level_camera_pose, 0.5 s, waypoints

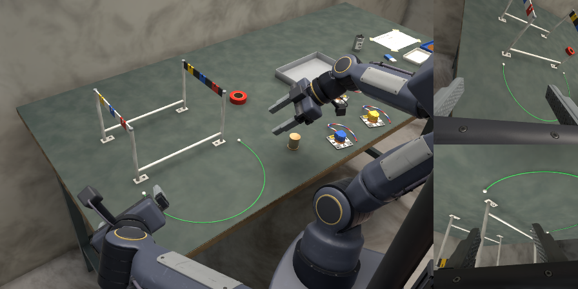R 181 640 839, -69 72 9, 4 16 -99, 68. L -136 586 478, -16 54 83, 81 -41 43, 110. Camera 778, 3 66 75, 100 -4 0
R545660460431572509504516401068 L466646369484554583581459543110

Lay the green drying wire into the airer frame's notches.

R543668455456590505563534430068 L466646369484554582581459543110
